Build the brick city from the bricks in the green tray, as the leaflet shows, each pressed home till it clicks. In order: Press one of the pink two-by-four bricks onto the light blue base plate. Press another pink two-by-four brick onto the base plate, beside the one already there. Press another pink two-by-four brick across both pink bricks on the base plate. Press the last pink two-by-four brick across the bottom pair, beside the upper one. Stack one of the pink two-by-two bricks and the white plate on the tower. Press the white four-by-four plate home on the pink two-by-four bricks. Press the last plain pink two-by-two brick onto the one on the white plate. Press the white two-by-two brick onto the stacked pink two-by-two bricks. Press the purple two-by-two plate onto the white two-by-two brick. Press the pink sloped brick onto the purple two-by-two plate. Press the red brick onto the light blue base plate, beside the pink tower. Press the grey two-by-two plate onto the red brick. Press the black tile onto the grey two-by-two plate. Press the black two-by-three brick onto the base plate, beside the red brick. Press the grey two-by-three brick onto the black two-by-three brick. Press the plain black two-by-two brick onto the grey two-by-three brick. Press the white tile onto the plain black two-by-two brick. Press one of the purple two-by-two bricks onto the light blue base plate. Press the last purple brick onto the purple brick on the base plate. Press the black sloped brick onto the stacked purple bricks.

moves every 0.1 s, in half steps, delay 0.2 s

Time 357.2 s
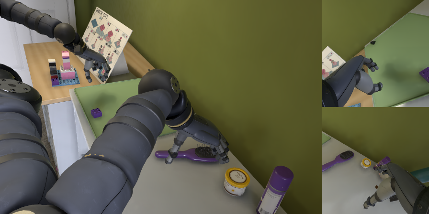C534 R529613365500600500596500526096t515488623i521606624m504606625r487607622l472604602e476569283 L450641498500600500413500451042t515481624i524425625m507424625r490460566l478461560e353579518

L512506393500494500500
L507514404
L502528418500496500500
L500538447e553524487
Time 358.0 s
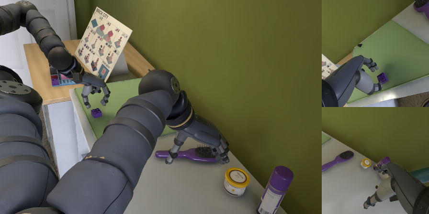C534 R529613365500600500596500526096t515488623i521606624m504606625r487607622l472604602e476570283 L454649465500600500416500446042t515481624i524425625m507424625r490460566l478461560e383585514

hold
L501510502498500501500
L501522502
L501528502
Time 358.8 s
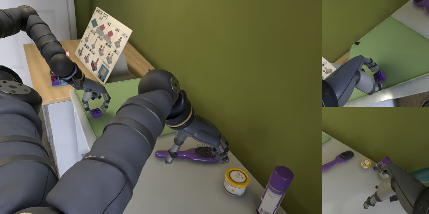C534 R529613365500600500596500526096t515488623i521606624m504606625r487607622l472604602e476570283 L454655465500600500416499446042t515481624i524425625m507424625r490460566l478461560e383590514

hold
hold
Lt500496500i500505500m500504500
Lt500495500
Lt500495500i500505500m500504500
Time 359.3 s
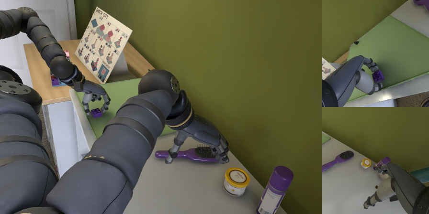C534 R529613365500600500596500526096t515488623i521606624m504606625r487607622l472604602e476570283 L454656465500600500416500446042t515481624i524425625m507424625r490460566l478461560e383591514

Lt500496500i500505500m500504500
Lt500496500i500505500m500504500
Lt500496500i500506500m500504500
Lt500501500i499500500m500504501
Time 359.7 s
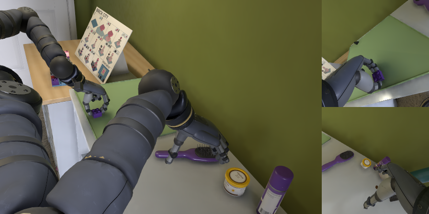C534 R529613365500600500596500526096t515488623i521606624m504606625r487607622l472604602e476570283 L454656465500600500416500446031t515476624i524431626m506429625r490460566l478461560e383591514

Lt501493498i499505498m500502499
Lt503476493i498512496m499509496r500500498l500500498
Lt505462485i498519494m499515493r500500497l501500497
Lt505459482i497521493m499518492
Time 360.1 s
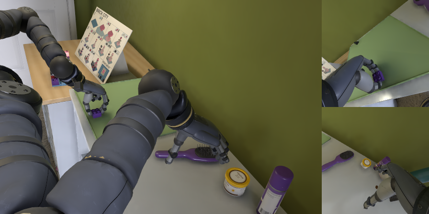C534 R529613365500600500596500526096t515488623i521606624m504606625r487607622l472604602e476570283 L454656465500600500416500446028t515476624i524433625m507432625r490460566l478461560e383591514

Li497522492r500500497l501499497
Li497523492r500500497
Ll500500498
Lr500500497l500500498
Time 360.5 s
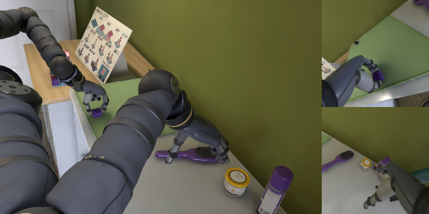C534 R529613365500600500596500526096t515488623i521606624m504606625r487607622l472604602e476570283 L454656465500600500416500446025t515473624i523433625m506433624r490460563l479461557e383591514

L500496500
L500478504500498500500r500499497l500499498
L499458515500494500500e491470505
L498446546500484500500e476460509
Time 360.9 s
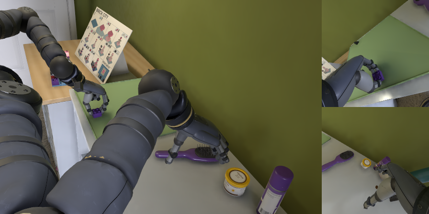C534 R529613365500600500596500526096t515488623i521606624m504606625r487607622l472604602e476570283 L454656465500600500416499446025t515473624i524433626m506433624r490460560l479460554e383590514

L493446575500472500500r500499498l500499498e458460513
L489454591500466500500
L485464597500464500500
L478474597500462500500r499499499
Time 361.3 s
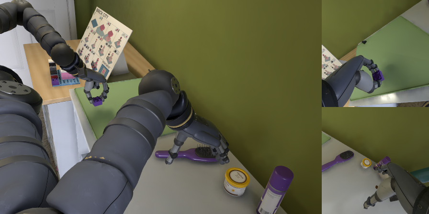C534 R529613365500600500596500526096t515488623i521606624m504606625r487607622l472604602e476570283 L453646475500600500423500436025t515473624i524433626m506433624r490459558l479459552e377583516

L473480595500462500500
L466484593501462502500e451488505
Re500500500 L459488592501462502500e452488503
L449494587502462499500e447494500
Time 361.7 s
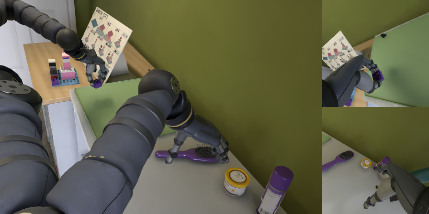C534 R529613365500600500596500526096t515488623i521606624m504606625r487607622l472604602e476570283 L449640495500600499444499417025t515473624i524433626m506433624r490458556l478458551e366581518

L442500581502462499500e444502499
L436502577502464499500e447502496
L430508570501464502500e443504495
L423514562501462502500e442508494
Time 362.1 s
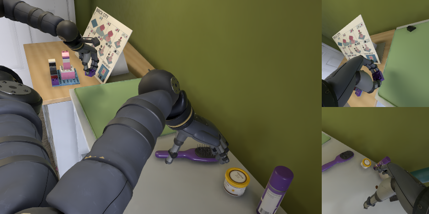C534 R529613365500600500596500526096t515488623i521606624m504606625r487607622l472604602e476570283 L439638514501600499469500405025t515473624i524433626m506433624r490458556l478458551e354579518

L418518556500462500500e441508490
L414524551500462500500e442508487
L410528544501462502500e443510485
L407534536501462502500e443510483
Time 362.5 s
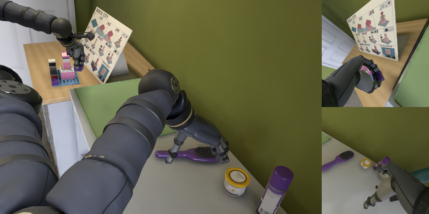C534 R529613365500600500596500526096t515488623i521606624m504606625r487607622l472604602e476570283 L420641530501600499500499400025t515473624i524434626m506433624r490458556l478458551e339581515

L407540532500464500500
L415548525500468500500
L428554518501472502500
L455552510501482502500
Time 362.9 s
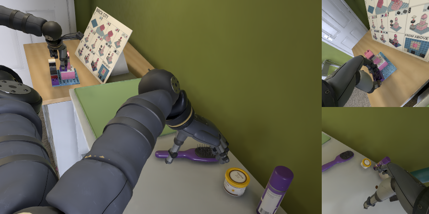C534 R529613365500600500596500526096t515488623i521606624m504606625r487607622l472604602e476570283 L400649538501600499527499404025t514473624i524434626m506433624r490458556l478458551e327584511

L478544504500492500500
L494526500500496500500
hold
hold
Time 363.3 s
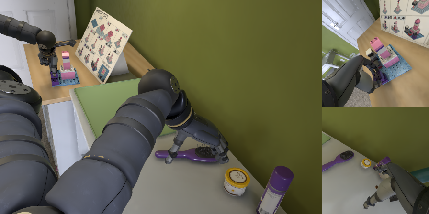C534 R529613365500600500596500526096t515488623i521606624m504606625r487607622l472604602e476570283 L391660540500600500538500408025t514473624i524434626m506433624r490458556l478458551e325586510

L500500500
hold
L501508502
L499514503500498500500
L501512502
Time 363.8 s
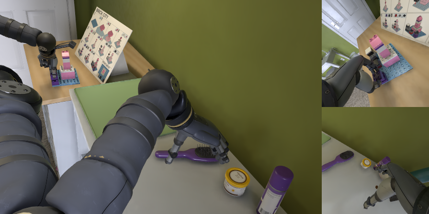C534 R529613365500600500596500526096t515488623i521606624m504606625r487607622l472604602e476570283 L392660540500600500539500408025t514473624i524434626m506433624r490458556l478458551e325586511

L502506499
L500504500500498500500
L499504503500496500500
L496502501500498500500
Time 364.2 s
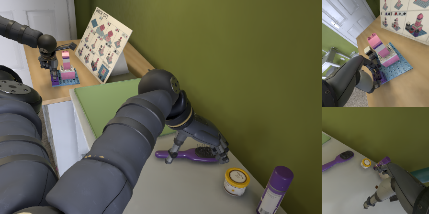C534 R529613365500600500596500526096t515488623i521606624m504606625r487607622l472604602e476570283 L392662540500600500540500408025t514473624i524434626m506433624r490458556l478458551e326587511

L496502501500502500500
L497504499500506500500
L499504496500506500500
L499504498500502500500
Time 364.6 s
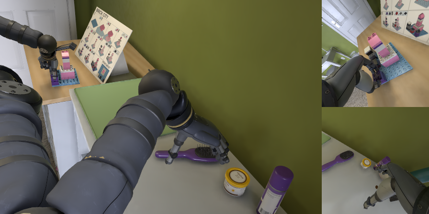C534 R529613365500600500596500526096t515488623i521606624m504606625r487607622l472604602e476570283 L392662540500600500540500408025t514473624i524434626m506433624r490458556l478458551e325587511

L502504499498496501500
L503504501
L501504502500498500500
L498506501
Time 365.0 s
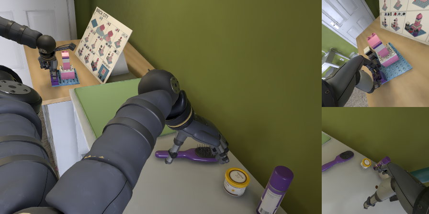C534 R529613365500600500596500526096t515488623i521606624m504606625r487607622l472604602e476570283 L392662540500600500539500408025t514473624i524434626m506433624r490458556l478458551e326587511

L498510501
L498514501
L498518501
L498522501
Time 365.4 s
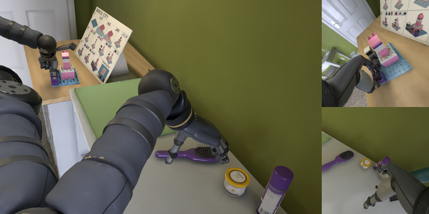C534 R529613365500600501596500526096t515488623i521606624m504606625r487607622l472604602e476569283 L392663540501600500540500408025t514473624i524434626m506433624r490458556l478458551e326587511

L498522501
L498522501
hold
L498516501
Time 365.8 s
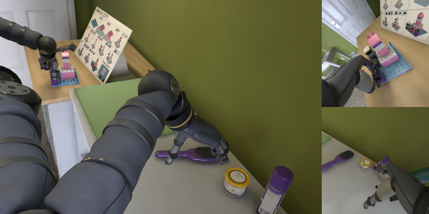C534 R529613364500600501596500526096t515488623i521606624m504606625r487607622l472604602e476569283 L392663540501600501540501408025t514474624i524434625m506433624r490458556l478458551e326587511

L498512501
L498510501
hold
hold
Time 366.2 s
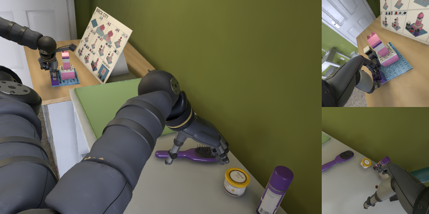C534 R529613365500600501596500526096t515488623i521606624m504606625r487607622l472604602e476570283 L392663540501600501540500408025t514474624i524434625m506433624r490458556l478458551e326587511

L498506501
L498500501t504469488i498516494m499513495r500499500
Lt501489498i499506499m500505499
Lt500501500i500499500m500499500r500501500
Lt500502500i500498500m500498500r500501500
Lt500502500i500497500m500497500
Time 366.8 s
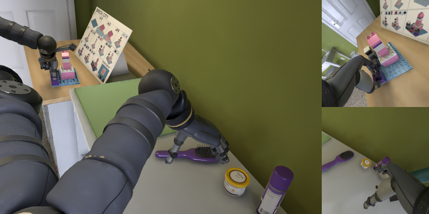C534 R529613365500600500596500526096t515488623i521606624m504606625r487607622l472604602e476570283 L391663540500600500540500408027t514475624i524434625m506433624r490457556l478458551e326587511

Lt500503500i500496500m500496500
Lt501505500i500494500m500494501r500500503l500500503
Lt501503500i500496500m500496501r500501503l500501503
Lm500499501r500501507l501502506
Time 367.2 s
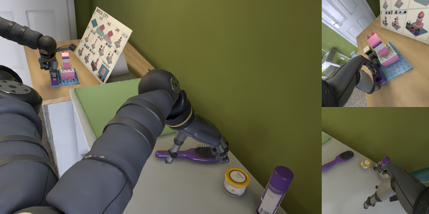C534 R529613365500600500596500526096t515488623i521606624m504606625r487607622l472604602e476570283 L391663540500600500540500408034t514478624i524430626m506429624r490458556l478459551e326587511

Lm500501500l500501504
L500492500t500499500r500500503l500500503
L500456500r500500502l500500502e490484497
L500420500r500500502e485474495
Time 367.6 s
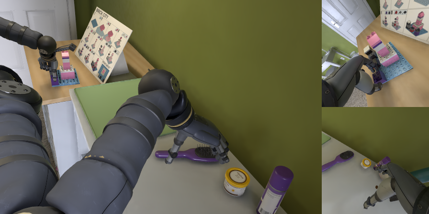C534 R529613365500600500596500526096t515488623i521606624m504606625r487607622l472604602e476570283 L391663540500600500540500408039t514481624i524427626m506426625r490460563l478460557e326587511

L500418500
L500436500r500500502l501500501
L500456500
L500472500
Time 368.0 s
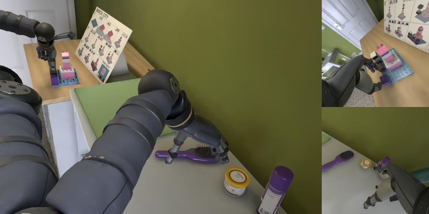C534 R529613365500600500596500526096t515488623i521606624m504606625r487607622l472604602e476570283 L391648540501600500540500408038t515480624i524427626m506427625r490460565l478460558e323583510

L500486500l500501501
hold
hold
hold
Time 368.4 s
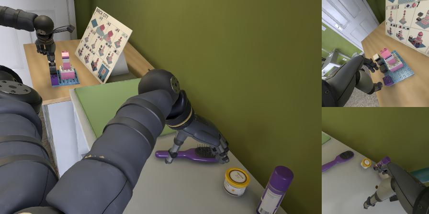C534 R529613365500600500596500526096t515488623i521606624m504606625r487607622l472604602e476570283 L391643540500600500540500408038t515480624i524427626m506427625r490460566l479461559e322582509

B500500495
B500500481
R499500498 L502500499 B500500464
R500500496 L504500499500502500500 B500500455
L503498497 B500500460
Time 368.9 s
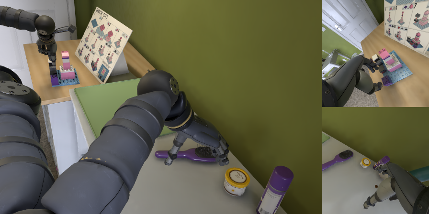C534 R528612360500600500597500523096t515488623i521606624m504606625r487607622l472604602e471570278 L397643540501600500537500407038t515480624i524427626m506427625r490460566l479461560e329582512

B500500476
hold
R500498504 L497502503
R500500504 L497502503
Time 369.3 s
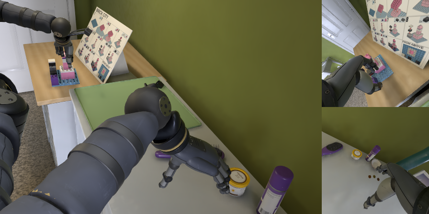C534 R526613346500600501599500513096t515488623i521606624m504606625r487607622l472604602e462570271 L413643537500600500527500404038t515480624i524427626m506427625r490460566l479461560e339582516

hold
hold
hold
hold
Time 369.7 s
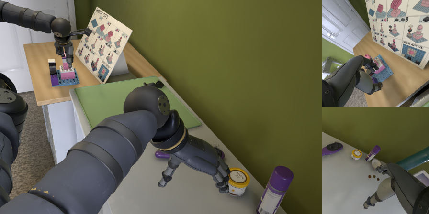C534 R526613347500600500599500514096t515488623i521606624m504606625r487607622l472604602e462570271 L412643538500600500527500404038t515480624i524427626m506427625r490460566l479461560e339582516

L506480498
L517460494500504500500t500502500i500498500m500498500
L547456483500510500500
L576466474500516500500
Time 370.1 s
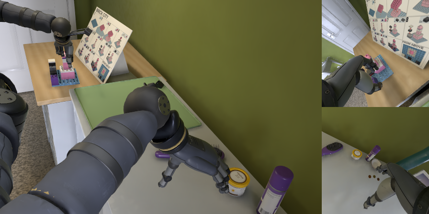C534 R526613347500600500599500514096t515488623i521606624m504606625r487607622l472604602e462570271 L412642538501600500527499404038t515480624i524427626m506427625r490460566l479461560e339582516

L596482471500520500500
L603496473500522500500
L606502474500522500500e593492510
L607506478500522500500e596494505
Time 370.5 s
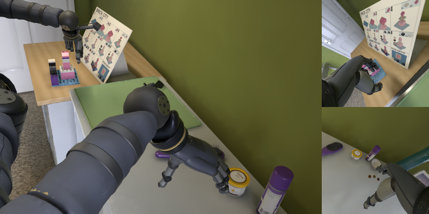C534 R526613346500600500599500514096t515488623i521606624m504606625r487607622l472604602e462570271 L430635532500600500514499401042t514481624i524425626m506425625r490460566l479461560e356580520

L606506480500522500500e594500500
Re500502500 L607508484500522500500e587500494
L607510489501522497500e588504489
L608508492501522497500e584504484
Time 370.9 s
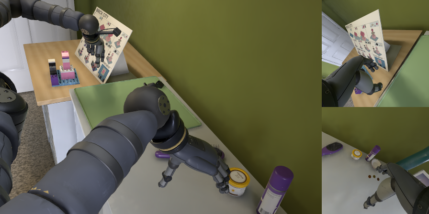C534 R526613346500600500599500514096t515488623i521606624m504606625r487607622l472604602e462569271 L450635528499600499500499400042t514481624i524425626m506425625r490460566l479461560e371579521

L607506497502522499500e584504480
L606508499502522499500e580504475
L608508503499522498500
L607508508499522498500
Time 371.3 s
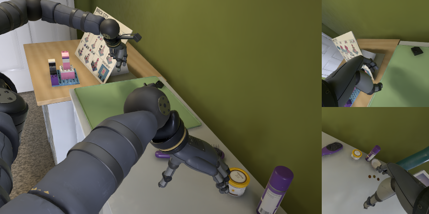C534 R526613346500600500599500514096t515488623i521606624m504606625r487607622l472604602e462569271 L473637526499600500484500401042t514481624i524425626m506425625r490460566l479461560e390580517

L607512512501522497500
L603520513501520497500
L593530515502518499500
L576540515502516499500
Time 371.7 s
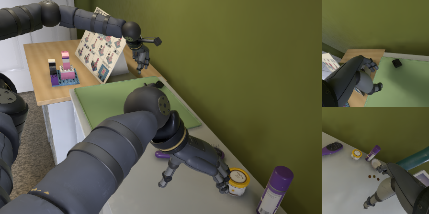C534 R526613346500600500599500514096t515488623i521606624m504606625r487607622l472604602e462570271 L497640527499600499467499405042t514481624i524425626m506425625r490460566l479461560e408582509

L547544513501510497500
L522540507501504497500
L506524504501502497500
hold
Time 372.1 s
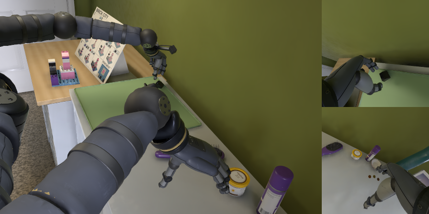C534 R526613346500600500599500514096t515488623i521606624m504606625r487607622l472604602e462570271 L513647529499600499457499410042t514481624i524425626m506425625r490460566l479461560e422589498

hold
L498500501
hold
L499502503
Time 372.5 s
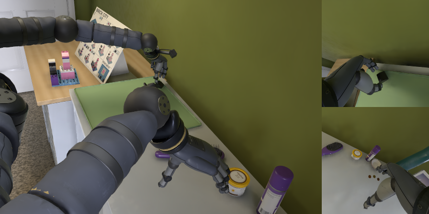C534 R526613346500600500599500514096t515488623i521606624m504606625r487607622l472604602e462570271 L514650530500600500456500410042t514481624i524425626m506425625r490460566l479461560e423590497

L501512502500496500500
L503520501500492500500
L502526499e515506488
L500528500
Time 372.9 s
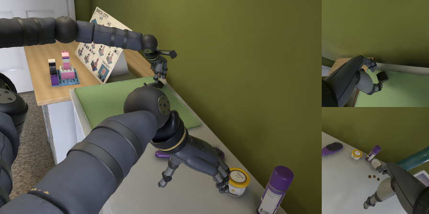C534 R526613347500600500599500514096t515488623i521606624m504606625r487607622l472604602e462570271 L514652530500600500458500409042t514481624i524425626m506425625r490460566l479461560e423591497

L500520500502498499500
L498514501
L500506500500500500500
L500502500
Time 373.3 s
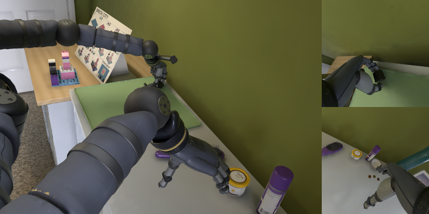C534 R526613346500600500599500514096t515488623i521606624m504606625r487607622l472604602e462570271 L514657530500600500460500408042t514481624i524425626m506425625r490460566l479461560e425593494

hold
Lt501495500i500505500m500504500
Lm500505500
Lt500495500i500506500
Lt500496500i500506500m500505500
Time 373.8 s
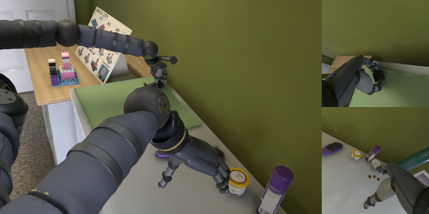C534 R526613346500600500599500514096t515488623i521606624m504606625r487607622l472604602e462570271 L514657530500600500460500408038t515479624i524426626m506427625r490460566l479461560e425593494

Lt500496500i500506500m500505500
Lt500496500i500506500m500505500
Lt500501500m500499500
Lt501485496i499508497m500507497r500500499l500500499
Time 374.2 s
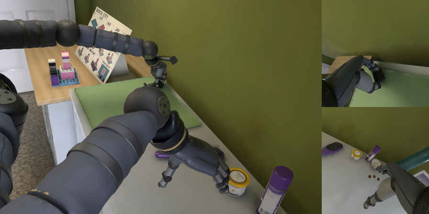C534 R526613346500600500599500514096t515488623i521606624m504606625r487607622l472604602e462570271 L514657530500600500460501408030t515476624i524431626m506431625r490460566l479461560e425593494

Lt503469489i497515495m499514494r500500497l501500497
Lt505458481i497520492m499520491
Lm499518492r500500497l501499497
Lt505460482i497521493m499519492r500500497l501499497
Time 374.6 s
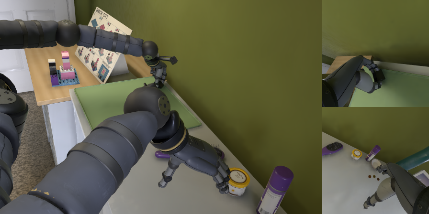C534 R526613346500600500599500514096t515488623i521606624m504606625r487607622l472604602e462570271 L514657530500600500460500408027t515475624i524434625m506433625r490460565l479461559e425593494

hold
Lr500500497l500500498
Lr500500497l500500498
L498496501
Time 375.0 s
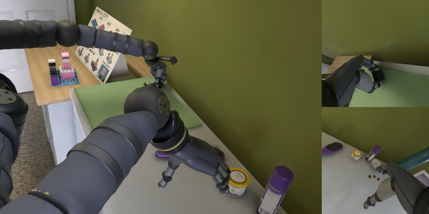C534 R526613346500600500599500514096t515488623i521606624m504606625r487607622l472604602e462570271 L514657530500600500460500408025t515473624i523433625m505433625r490460561l479460555e425593494

L494480500i498522492m501519492r500499497l500499498
L485460499500504500500
L458448496500508500500
L427450493500514500500
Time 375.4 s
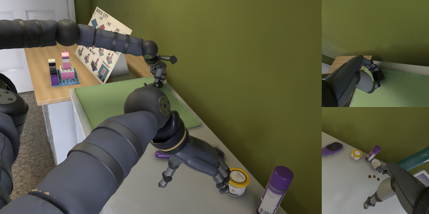C534 R526613346500600500599500514096t515488623i521606624m504606625r487607622l472604602e462570271 L514656530500600500460500408025t515473624i523433626m505433625r490460558l479460553e424592495

L405460490500518500500r499499499l500499499
L394470490498520501500e388472567
L393480492498520501500e383474553
L391484493498520501500r500498499
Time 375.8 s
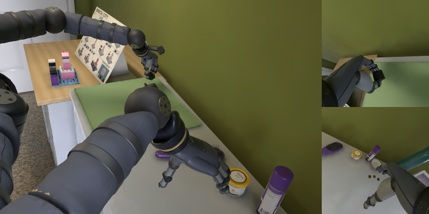C534 R526613346500600500599500514096t515488623i521606624m504606625r487607622l472604602e462570271 L500646529500600501451501413025t515473624i524433625m507433625r490459557l479459552e407586510

L392488495498520501500
L391492499498522501500
L391492504499522503500
L391494504499520503500
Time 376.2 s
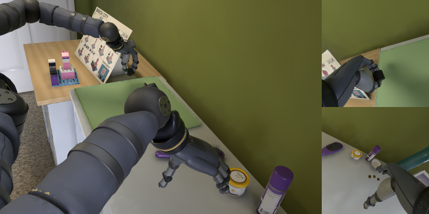C534 R526613346500600500599500514096t515488623i521606624m504606625r487607622l472604602e462570271 L474642527501600501438501422025t515473624i524433625m507433625r490457556l478458551e375582520

L391498506498520501500
L390500508498522501500
L390502513498522501500
L392506514500520500500
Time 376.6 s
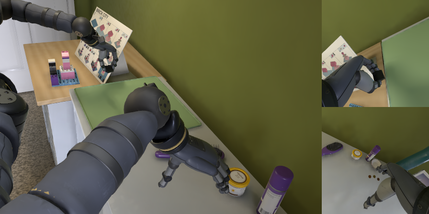C534 R526613346500600500599500514096t515488623i521606624m504606625r487607622l472604602e462570271 L453641528500600501428501431025t515473624i524433625m507433625r490457556l478458551e355582520

L394508518500520500500
L394510520498520501500
L395512521498520501500
L396514523500520500500
